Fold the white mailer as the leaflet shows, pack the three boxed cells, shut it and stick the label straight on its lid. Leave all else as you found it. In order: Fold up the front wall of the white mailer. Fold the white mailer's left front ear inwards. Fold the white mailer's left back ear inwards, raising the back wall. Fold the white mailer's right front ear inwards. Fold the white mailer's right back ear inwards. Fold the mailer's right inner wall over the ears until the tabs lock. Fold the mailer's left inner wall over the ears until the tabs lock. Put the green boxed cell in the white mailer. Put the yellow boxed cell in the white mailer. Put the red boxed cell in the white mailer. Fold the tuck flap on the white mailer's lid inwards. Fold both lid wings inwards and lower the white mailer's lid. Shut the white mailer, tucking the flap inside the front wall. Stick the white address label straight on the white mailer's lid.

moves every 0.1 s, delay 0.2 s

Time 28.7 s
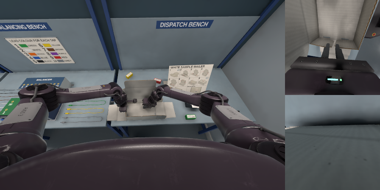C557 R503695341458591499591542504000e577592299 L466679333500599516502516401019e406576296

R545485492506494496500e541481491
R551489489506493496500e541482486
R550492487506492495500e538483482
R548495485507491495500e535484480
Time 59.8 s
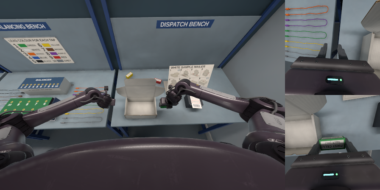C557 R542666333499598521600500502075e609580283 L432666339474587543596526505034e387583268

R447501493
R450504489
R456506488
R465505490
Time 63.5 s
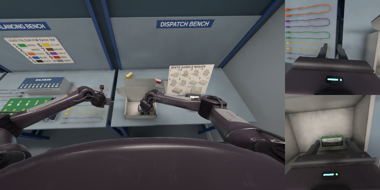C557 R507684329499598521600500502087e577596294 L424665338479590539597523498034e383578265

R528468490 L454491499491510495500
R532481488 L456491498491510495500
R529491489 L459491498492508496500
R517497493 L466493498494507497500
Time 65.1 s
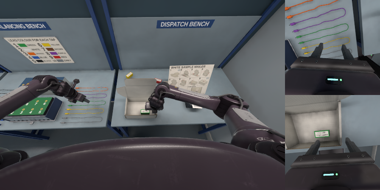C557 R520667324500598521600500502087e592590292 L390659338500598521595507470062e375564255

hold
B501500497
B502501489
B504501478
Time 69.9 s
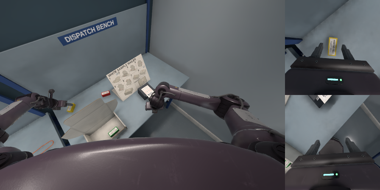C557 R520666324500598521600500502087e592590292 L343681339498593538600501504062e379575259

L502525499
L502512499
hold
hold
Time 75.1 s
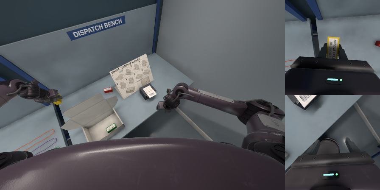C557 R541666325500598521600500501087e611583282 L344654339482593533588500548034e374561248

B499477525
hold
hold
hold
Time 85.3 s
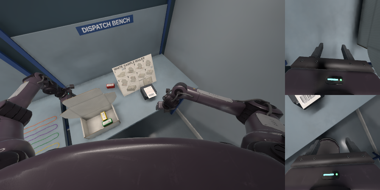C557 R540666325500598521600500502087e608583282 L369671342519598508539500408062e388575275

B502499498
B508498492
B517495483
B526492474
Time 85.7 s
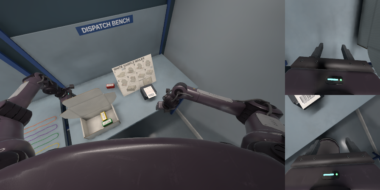C557 R540666325500598521600500502087e608584283 L369671342519598508539500408062e388575275

B534489466
B539487461
B541486459
B540487461
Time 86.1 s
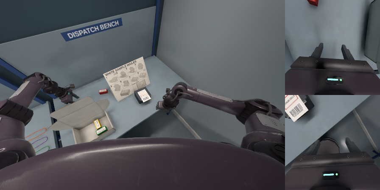C557 R540666326500598521600500502087e607584283 L370671343519598508539500408062e388576273

B537488464
B530490469
B522493477
B513496486
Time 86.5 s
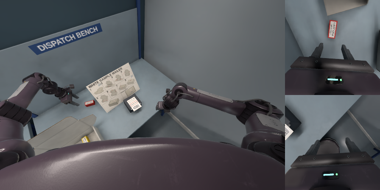C558 R539666324500598521600500502087e607583280 L369671341519598508539500408062e386575271

hold
hold
hold
hold
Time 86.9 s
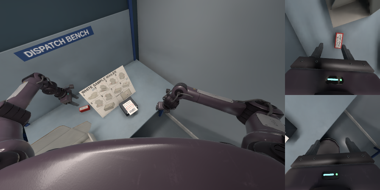C558 R539666324499598521600500502087e608583281 L369671341519598508539500408062e387575273

hold
hold
hold
hold
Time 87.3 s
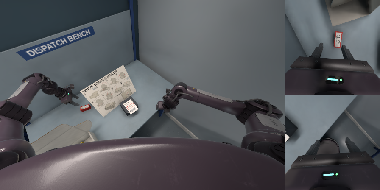C557 R540666325500598521600500502087e608584282 L369671342519598508539500408062e388575276

hold
hold
L511513491
L519529485500501500500
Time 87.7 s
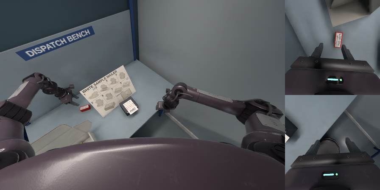C557 R539666325500598521600500502087e608583282 L369671342519598508539500408062e388575275

L517539485
L511540491501501500466
L506535495
L503526497
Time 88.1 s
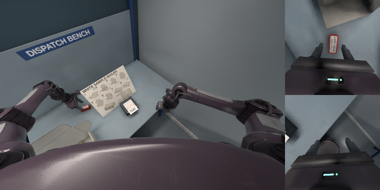C557 R540666325500598521600500502087e608583282 L375684337520598508538500407062e388581272

L502512499
L501501499500500501500
L501498497
hold
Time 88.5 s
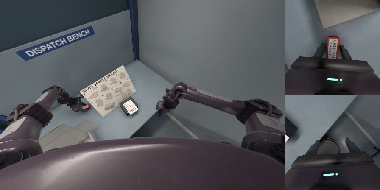C557 R539666325500598521600500502087e608583282 L375694337520598508538500407045e397586279

hold
hold
L502498498500500500493
L502498498500500500504
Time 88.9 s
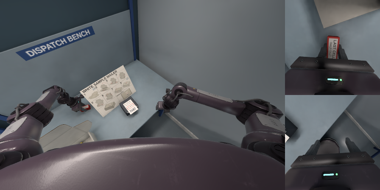C557 R540666325500598521600500502087e608584282 L375694337519598508538500407034e397586280

L503491498
L502478498
L499464497
L499454498
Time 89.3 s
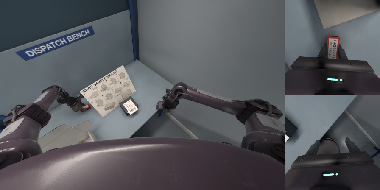C557 R539666325500598521600500502087e608583282 L376692337519598508538500407034e396585278

L498451500
L496453501
L495460501
L495468502
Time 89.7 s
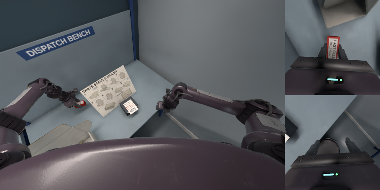C557 R540666325500598521600500502087e608584282 L374673337519598508538500407034e384578268

L497479500
L500490499
hold
hold
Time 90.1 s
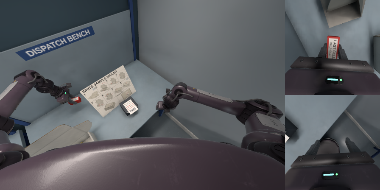C557 R540666325500598521600500502087e608583282 L372662338519598508538500407034e381573265

hold
B499501503
L501498499 B496503511
B492507523
B487510535
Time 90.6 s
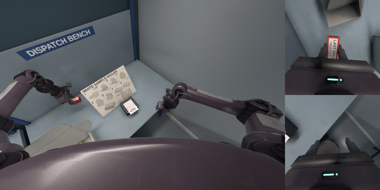C557 R539666325500598521600500502087e608583281 L372662338519598508538500407034e381573266

R498498497 B483514545
B480516555
B477518563
B474519569
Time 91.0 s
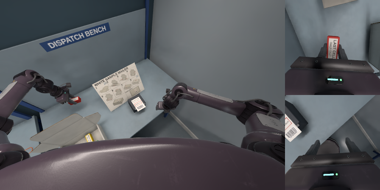C557 R539666324499598521600500502087e610583280 L371661337519598508537500407034e382572268

B472521572
B472521575
B472521576
B472520574
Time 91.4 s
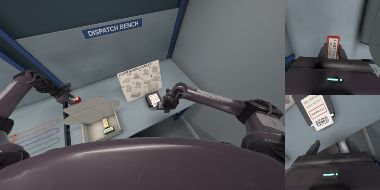C557 R540666324500598521600500502087e611583280 L372662338519598508538500407034e384573270

B474520570
B476518564
L503498499 B479516557
B482514548
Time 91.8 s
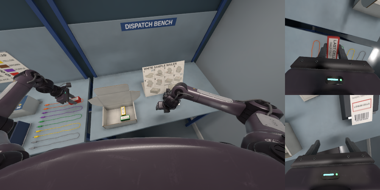C557 R540666325500598521600500502087e612583281 L372662338520598508538500407034e384573270

B486511538
B490508527
B495504515
hold
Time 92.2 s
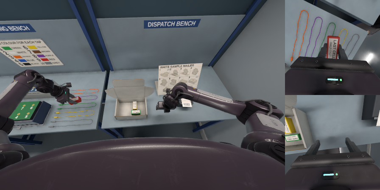C557 R540666325500598521600500502087e610583282 L372662339520598508538500407034e383573268

hold
hold
hold
hold
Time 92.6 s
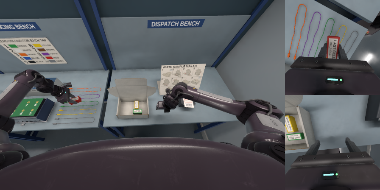C557 R540666325500598521600500502087e608583282 L372662338519598508537500407034e381573266

L515499493500494500500
L532499490500488500500
L544499490500485500500
L550498494500483500500
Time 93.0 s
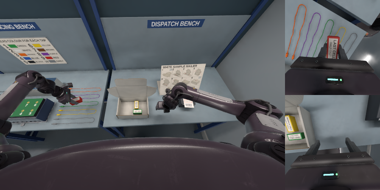C557 R540666325500598521600500502087e609583282 L377662337519598509543500410034e381573263

L553498498500481500500
L554499500500481500500
L553499500500481499500
L552499500501481499500
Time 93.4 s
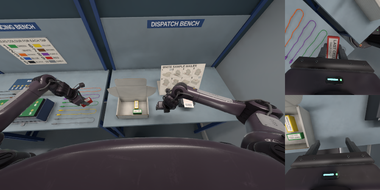C557 R540666325500598521600500502087e608583282 L397662335515598513566500425034e377574255

R501499499 L552499500500481500500
L553499500500482500500
L553498501500482500500
L553500500500481500500
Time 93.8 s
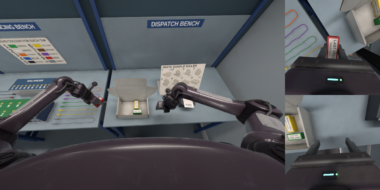C557 R540666325500598521600500502087e608584282 L421662336511598517584500446034e381581257

L552502500500481500500
L551504500500481500500e527516526
L551506501500481500500e529511530
L549507501500482500500e531507531
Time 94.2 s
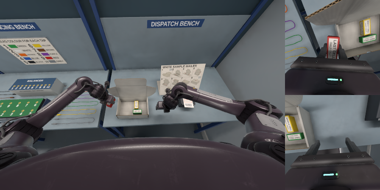C557 R539666325500598521600500502087e608583282 L443663337506598520596500473034e390590264

L544508501500484500500e531508526
L535506501501486500500e529509519
L520503499
L506500498500498499500
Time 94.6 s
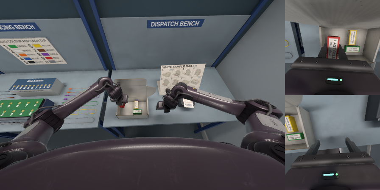C557 R539666325500598521600500502087e607583282 L463667338500598521600500498034e403595277

hold
hold
hold
hold
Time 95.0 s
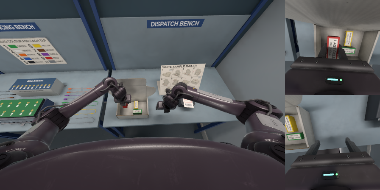C557 R539666325500598521600500502087e608583282 L467667338500598521600500503034e407596279

L499499499
L498499499
L498499499
hold
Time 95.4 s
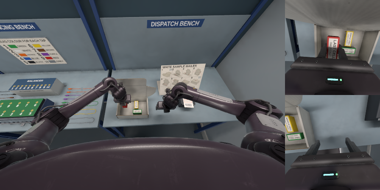C557 R539666325500598521600500502087e607583282 L466667338500598521600500503034e407596278

hold
hold
L500517499
L500535499
L500545498
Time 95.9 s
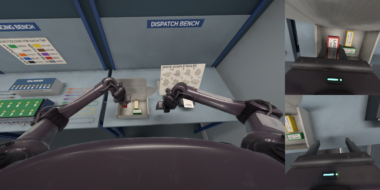C557 R539666325500598521600500502087e608583282 L466667338500598521600500503034e407596278

L499545499
L499538499501500500500
L500527498501500500513
L500515498
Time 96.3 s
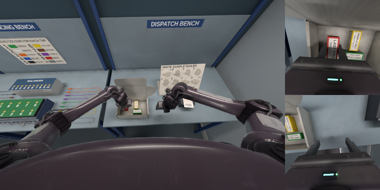C557 R539666325500598521600500502087e608583282 L466686338499598520600500503034e409600276

L500505499
hold
hold
hold
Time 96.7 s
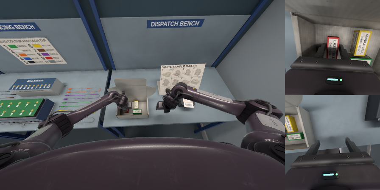C557 R539666325500598521600500502087e607583282 L466694338499598521600500503047e410602275

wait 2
R491493496501495500460 L500483499e497495505
R481487494503489500460 L500466499e494492505
R475481495504486500460 L499455500e494492505
R472478497504484501500 L498452498500501500487e494492505
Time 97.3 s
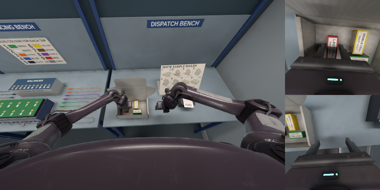C557 R537664324498597522600500507087e607583283 L466688338499598521600500503047e409601275

R473476501504483501460 L491455495502505498500
R475475506505483501460e491489516 L484464491503510496500
R477473510505483501460e493483518 L479477488504514495500
R479471513504483500460e494484517 L478485487505516495500
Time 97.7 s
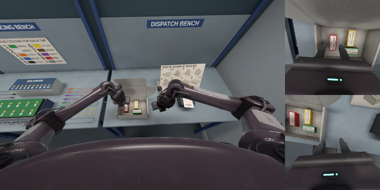C557 R525655324491596527595500531047e604583287 L464669337503597523600498497037e403597275

R480471516504483500460e492480518 L478488486506517495500
R481471518505483501500e495479515 L479488488506516494500
R481471517505483501500e494484512 L481488491505516494500
R482471517504483501500e492488511 L484485494505516494500
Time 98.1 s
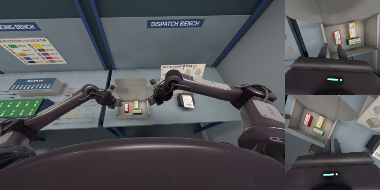C557 R516643331483594530584497555004e601575295 L455663331517594529596491473034e388588264

R482470517504482501500e492488510 L488482499506516494500
R482469517504482501500e493487510 L491480504506516494500
R482468515505483501500e491478512 L495477509506516494500
R482469514505483501500e493476511 L498476512505516494500
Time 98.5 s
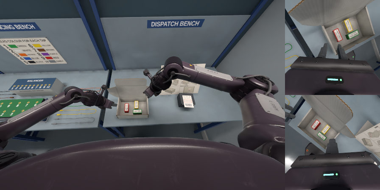C557 R508630339473591530566494575000e598569299 L448656330532590530585487449034e378578254

R482470514504483501500 L499474514505516494500
R482472516504483501500 L499474514506516495500
R481477518505483501500 L500474514506516495500
R480482520505483501500 L500474514505516494500
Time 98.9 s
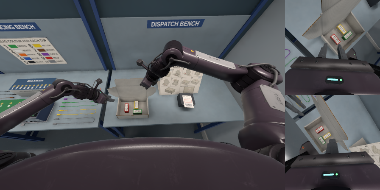C557 R499617346464589528544490589000e595560304 L446645336547584528569485429034e376572253

R479490523504483501500 L500474514505516494500
R478497526505483501500 L500474514506516495500
R477505527505483501500 L499479515506516495500
R476510527505483501500 L498486515505517494500
